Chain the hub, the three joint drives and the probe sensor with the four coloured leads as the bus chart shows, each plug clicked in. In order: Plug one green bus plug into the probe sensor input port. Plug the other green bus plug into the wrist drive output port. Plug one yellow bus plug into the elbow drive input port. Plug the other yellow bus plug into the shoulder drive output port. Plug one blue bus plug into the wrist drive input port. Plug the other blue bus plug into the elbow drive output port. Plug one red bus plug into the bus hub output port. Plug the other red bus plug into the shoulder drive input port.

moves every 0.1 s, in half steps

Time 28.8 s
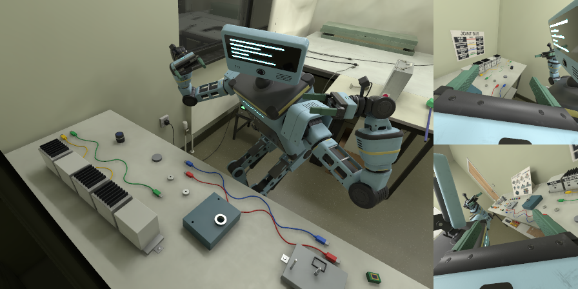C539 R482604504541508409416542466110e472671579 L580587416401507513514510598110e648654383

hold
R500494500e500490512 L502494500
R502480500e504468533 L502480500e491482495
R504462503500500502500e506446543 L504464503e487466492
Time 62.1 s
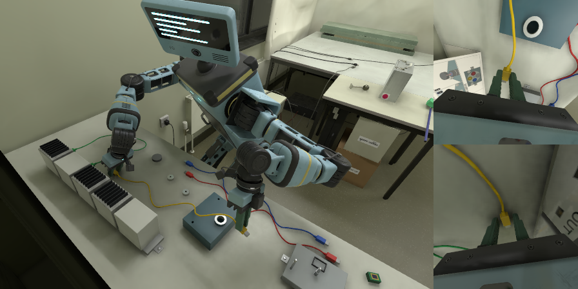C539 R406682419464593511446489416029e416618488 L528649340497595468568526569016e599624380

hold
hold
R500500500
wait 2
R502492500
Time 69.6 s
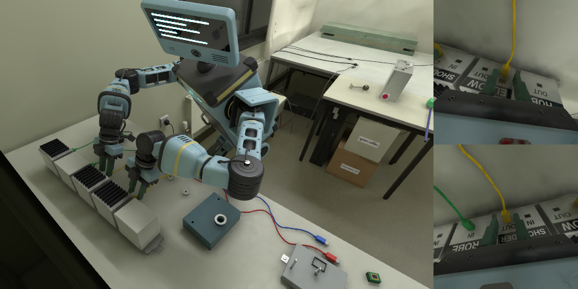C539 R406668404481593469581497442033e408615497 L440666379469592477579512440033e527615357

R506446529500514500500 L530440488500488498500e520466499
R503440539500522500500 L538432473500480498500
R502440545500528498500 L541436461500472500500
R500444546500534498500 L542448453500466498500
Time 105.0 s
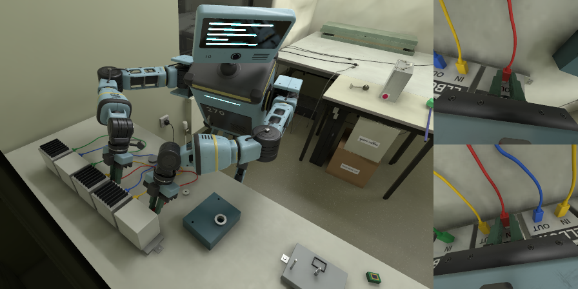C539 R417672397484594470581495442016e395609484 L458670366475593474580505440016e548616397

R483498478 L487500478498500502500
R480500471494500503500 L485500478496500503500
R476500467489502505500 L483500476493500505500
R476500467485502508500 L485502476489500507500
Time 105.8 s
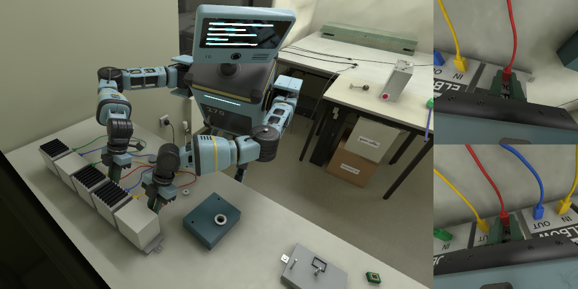C539 R415672395483593468581495442016e395610483 L457670365473592473579505439016e547616397

R499500496500500498500 L502498500502500498500
R499500496 L502498500502498498500
hold
hold
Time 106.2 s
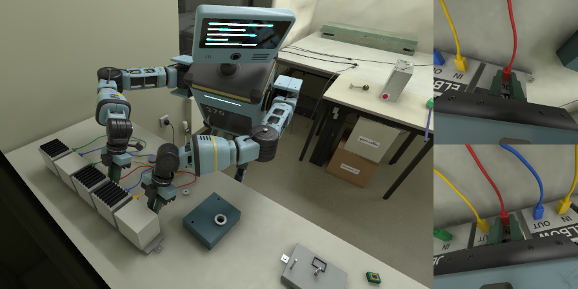C539 R415672395483593469581495442016e395610483 L457670365474593474580505440016e547616397

R500500498502500502500 L500498498
R498500498501502504500 L499498496
R497502494493502509500e503492496
R492504487484500514500 L499500496498500500500
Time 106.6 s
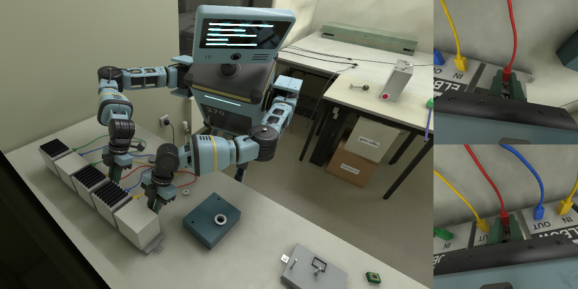C539 R415672395478592467581498441016e396609483 L457670365474593474580505440016e546616397

R488504482482498514500
R485502480485500510500
R485502478492500503500
R483500478500500498500
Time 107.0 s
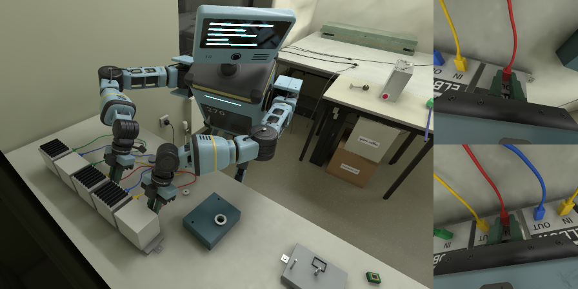C539 R415672395475590464581499441016e396609483 L457670365474593473580505440016e546616398

R483500478505500495500
R483498478507500493500
R488498484509500491500
R490498485507500491500
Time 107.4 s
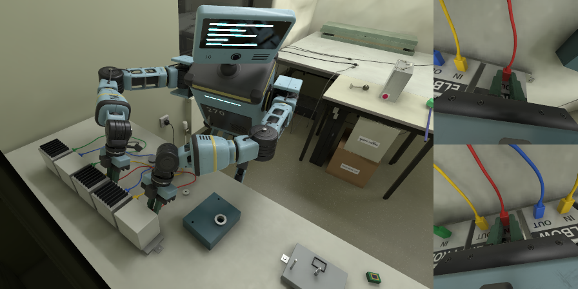C539 R415672394482595473581498442016e397609481 L457670365474593474580505440016e546616398

R490498485507500493500
R490498485505502495500
R493500491498502500500
R499500496489500505500
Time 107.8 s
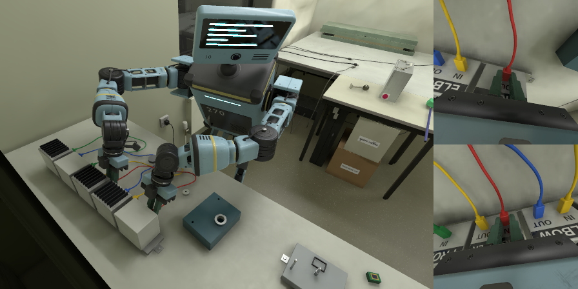C539 R415672394485596476581498441016e398609479 L457670365475593474580505440016e546616398

R500500498487500506500
R502500500489500507500
hold
hold
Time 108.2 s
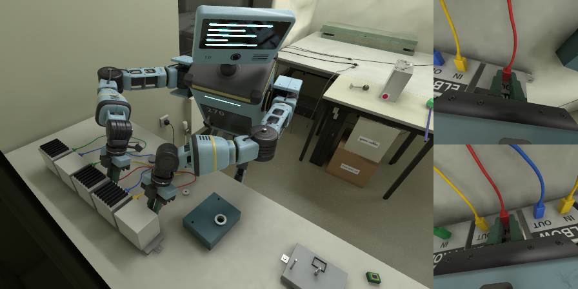C539 R415672394481593470581498441016e397609481 L457670365475593474580505440016e546616397

R504498501500500498511 L499500494500500502511
hold
hold
L500502502
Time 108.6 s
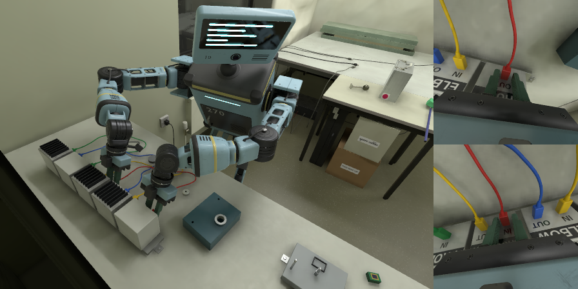C539 R415672394482594470581497441027e397609482 L456670364474593474580505440027e546616397

L502500502
R499492504 L504494503
R501482506500500502506 L505484505500500500506
R506468513 L511466511
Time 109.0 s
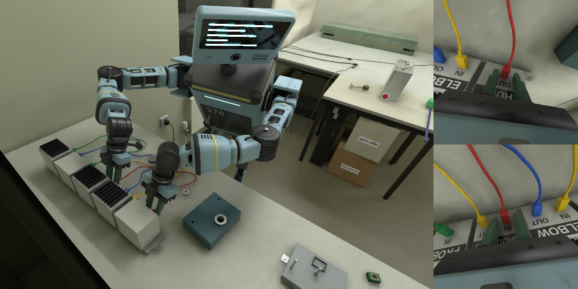C539 R415669395481593470581498441033e396608482 L457668365474593474580505440033e547615397

R509452523500500500528 L518450516500500500529
R511438536e490464531 L529436522
R512428546 L541430526
R511426556 L551426529
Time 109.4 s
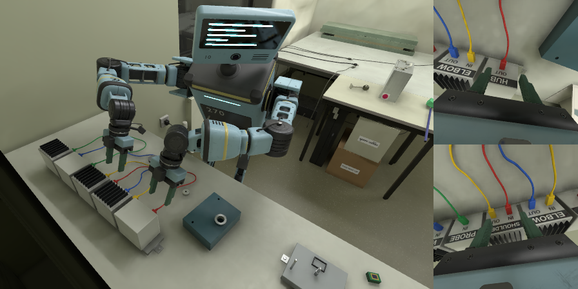C539 R418655404481593469581497441060e394601488 L465653370474593473580505440060e555608394

R511428558 L553426529
R508440549 L543440524
R507458537 L532456516
R503476521 L517478510
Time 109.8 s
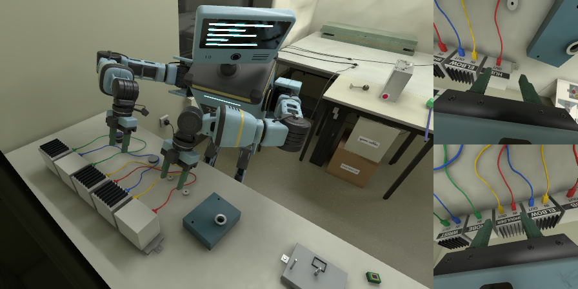C539 R419643414481593470581497441060e392597497 L474641374474593473580505440060e565601392

R501490508 L508490503e508488501
hold
hold
hold
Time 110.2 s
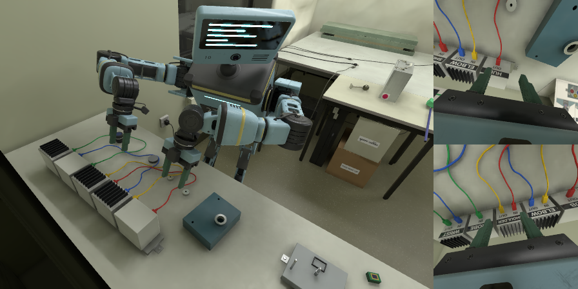C539 R419643414481593470581497441060e392596498 L474641375474593474580505440060e566599393

hold
hold
hold
hold
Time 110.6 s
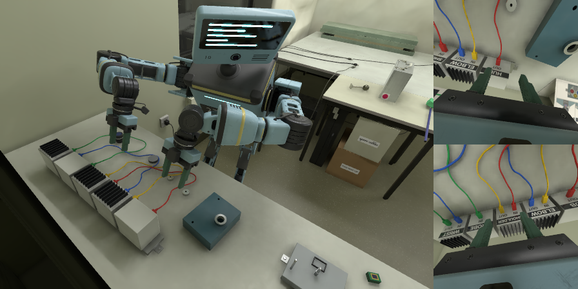C539 R419643414481594470581497441060e392596498 L474641375474593474580505440060e565599393

hold
hold
hold
hold
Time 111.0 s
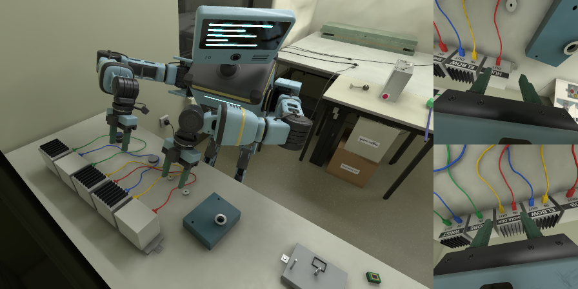C539 R419643414481594470581497441060e392596498 L474641375474593474580505440060e565599393

done
